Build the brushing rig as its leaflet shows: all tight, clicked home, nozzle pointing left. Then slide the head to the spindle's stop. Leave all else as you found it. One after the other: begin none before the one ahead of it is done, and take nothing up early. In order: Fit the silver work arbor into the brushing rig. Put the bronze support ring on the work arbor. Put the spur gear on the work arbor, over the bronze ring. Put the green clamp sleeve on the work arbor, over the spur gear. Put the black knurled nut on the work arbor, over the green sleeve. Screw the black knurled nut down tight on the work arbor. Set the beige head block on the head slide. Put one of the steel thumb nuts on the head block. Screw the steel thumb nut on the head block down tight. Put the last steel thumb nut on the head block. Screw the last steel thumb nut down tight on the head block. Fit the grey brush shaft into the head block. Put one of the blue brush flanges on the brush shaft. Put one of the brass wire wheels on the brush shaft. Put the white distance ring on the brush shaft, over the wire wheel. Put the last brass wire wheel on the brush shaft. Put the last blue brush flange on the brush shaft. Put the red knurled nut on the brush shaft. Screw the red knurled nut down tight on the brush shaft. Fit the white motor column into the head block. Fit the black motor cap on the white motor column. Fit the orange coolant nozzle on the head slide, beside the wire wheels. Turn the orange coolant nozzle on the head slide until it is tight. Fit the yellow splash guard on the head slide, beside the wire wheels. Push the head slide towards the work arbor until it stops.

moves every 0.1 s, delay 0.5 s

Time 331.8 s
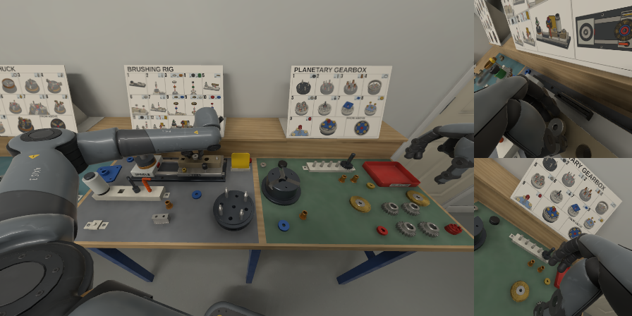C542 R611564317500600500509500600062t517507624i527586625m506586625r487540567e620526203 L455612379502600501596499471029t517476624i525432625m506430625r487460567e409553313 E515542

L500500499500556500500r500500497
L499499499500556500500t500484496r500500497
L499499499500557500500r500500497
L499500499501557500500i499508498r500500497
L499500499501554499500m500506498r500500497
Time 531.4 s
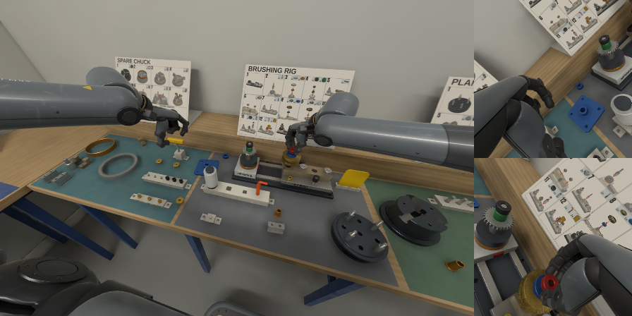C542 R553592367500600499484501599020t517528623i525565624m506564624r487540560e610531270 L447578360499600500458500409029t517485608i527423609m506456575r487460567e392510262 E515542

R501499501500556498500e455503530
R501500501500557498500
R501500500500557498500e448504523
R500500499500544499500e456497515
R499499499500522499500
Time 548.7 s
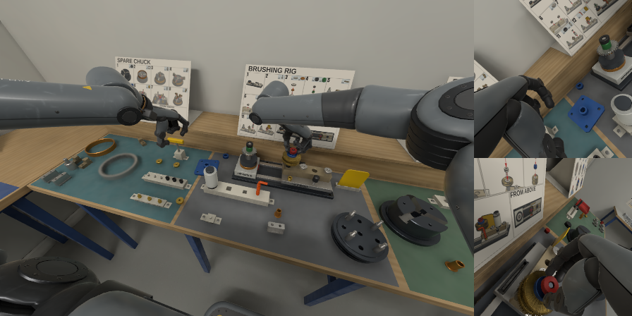C542 R553593368500600500599500485023t510526623i525565624m506566624r486543556e569525292 L447578360499600500458500409029t517485608i527423609m506456575r487460567e392510262 E515542

R472499492500471500500m500510500r500499506
R470504492499469500500t502494500r500499505
R470505492499470501500r500499504
R470505491500470501500e508492493
R469505491500469501500r500500501
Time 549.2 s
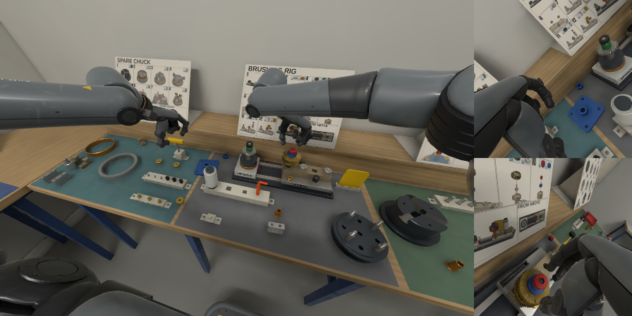C542 R548583366500600500600500504044t514516623i526576624m506578624r487542560e570519290 L447578360499600500458500409029t517485608i527423609m506456575r487460567e392510262 E515542

R469505491500469501500
R469506491500470501500
R470506491500470501500
R470505492500470501500e506500498
R470505492500470501500e505500498
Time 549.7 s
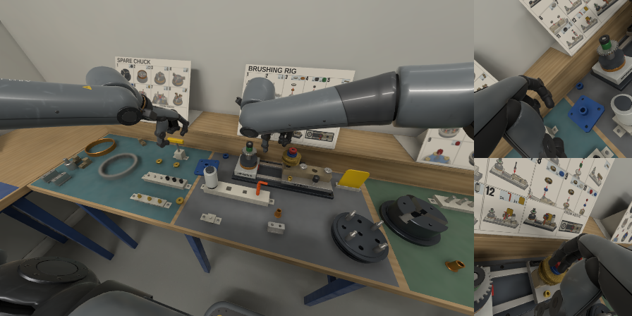C542 R531585362500600500582500557060t517508623i527585624m506585624r487540566e574514286 L447578360500600500458500409029t517485608i527423609m506456575r487460567e392510262 E515542

R470505492500469500500e505503500
R470505491500469500500e505506501
R470505492500470501500e504507502
R470506492500470501500e502508503
R469506492500470501500e500508504
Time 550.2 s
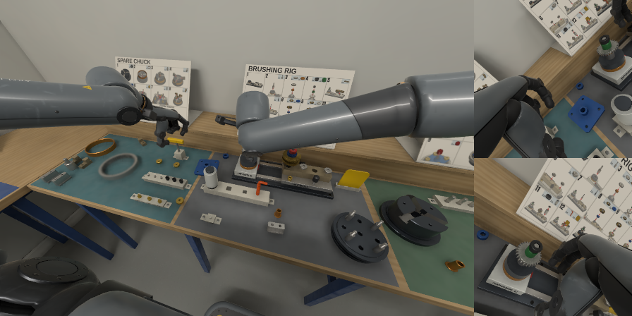C542 R514588357500600500538500593060t517508623i527585624m506585624r487540566e578514285 L447578360499600500458500409029t517485608i527423609m506456575r487460567e392510262 E515542

R469505492500469501500e498508505
R470505492499470501500e496508506
R471505493499471501500e493508507
R473504493500474501500e491508507
R480503495500480501500e493507505
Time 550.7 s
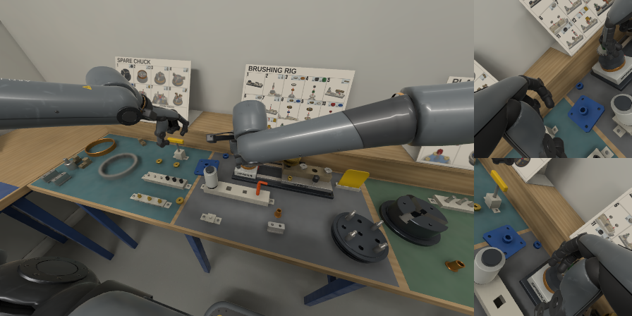C542 R498590352501600500481500598060t517508623i527585624m506585624r487540566e580516285 L447578360499600500458500409029t517485608i527423609m506456575r487460567e392510262 E515542

R487502497500487501500e495505504
R493501498500493501500
hold
hold
hold
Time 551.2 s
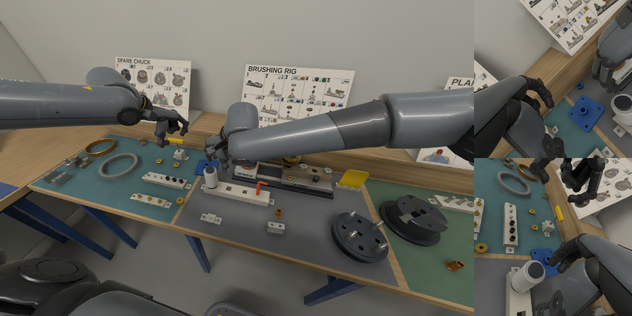C542 R483593348500600500434500575060t517508623i527585624m506585624r487540566e577520289 L447578360499600500458500409029t517485608i527423609m506456575r487460567e392510262 E515542

hold
R494507505
R488515510
R487522510
R489525509
R493523505
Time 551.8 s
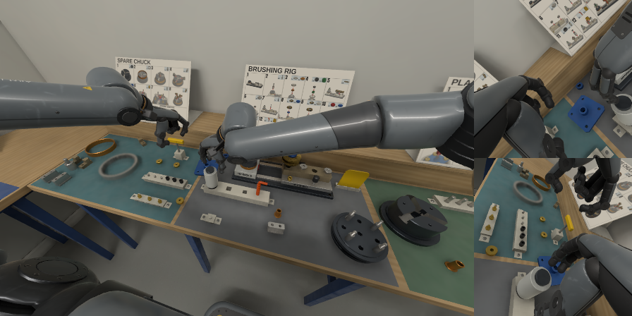C542 R480594347500600500428500569060t517508623i527585624m506585624r487540566e575522290 L447578360499600500458500409029t517485608i527423609m506456575r487460567e392510262 E515542

R498520501
R501516499e497506502
R500512499t500504500i500497500m500497500
R500506500t500510500i499491500m500492500
R500502500t500513500i499488500m500488500
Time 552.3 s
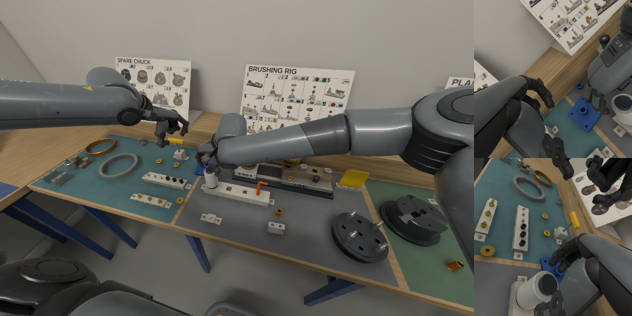C542 R475604352500600500428500569060t517508623i527585624m506585624r487540566e570528293 L447579360499600500458500409029t517485608i527423609m506456575r487460567e392510262 E515542

Rt500512500i499489500m500488500
Rt501506500i500499500m500500499
Rt502519497i500495499m500496498r500500497
Rt503533491i499488497m500489496
Rt503534490i499485497m500487496r500500497
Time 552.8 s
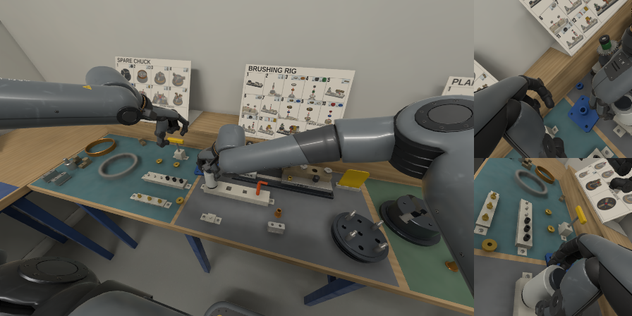C542 R475610352500600500428500569049t517514623i526579624m506580624r487540566e568531295 L447578360500600500458500409029t517485608i527423609m506456575r487460567e392510262 E515542

R499499501t503536488i498479495m500481495r500500497
R499495501r500500497
R499489501r500500497
R500481500t504534489i498481496m500483495r500500497
R500476499t504532490i499483496m500484494
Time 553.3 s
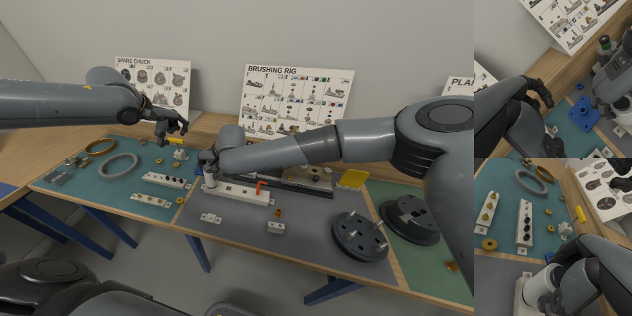C542 R475610352500600500428500569040t517519623i526576625m506575624r487541564e568531295 L447578360499600500458500409029t517485608i527423609m506456575r487460567e392510262 E515542

R500474499t504529492i499484496m500486495r500501498
R500476500t504526493i499486497m500487496r500501498
R500483500t504524494m500488496
Ri499487497r500501499
Rt503523495m500489497
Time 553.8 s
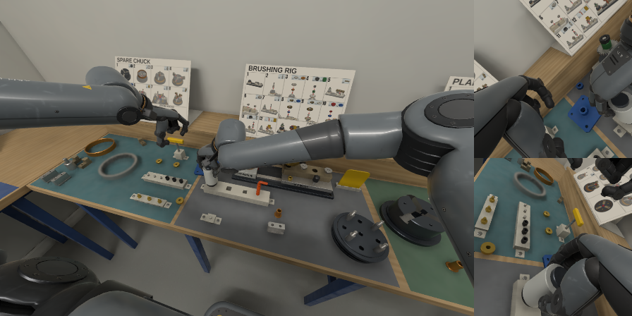C542 R475605352500600500428500569039t516519624i526575625m506575625r487541559e568529294 L447578360500600500458500409029t517485608i527423609m506456575r487460567e392510262 E515542

Rr500501499
R501496500t502524494
R503486500t502526494m500489497e501491497
R508474501t503527493i499486497m500488496e505486494
R520467501500501500500t503529492i499485497m500487496e516485490
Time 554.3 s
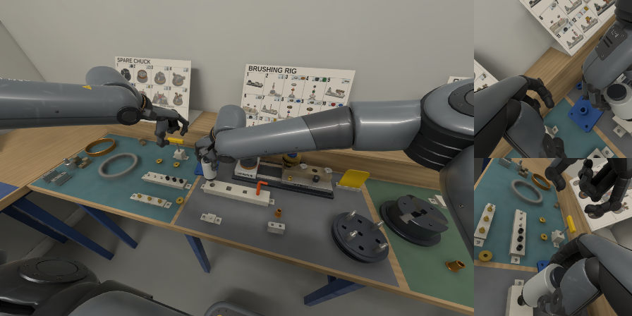C542 R474597352499600500428500569039t517519624i526575625m506574624r487542557e569526293 L447578360500600500458500409029t517485608i527423609m506456575r487460567e392510262 E515542

R534468501500502500500e526487487
R545474503500502500500e532489484
R550481504500502500500e534493483
R551485504500502500500e533496482
R551486504500503499500
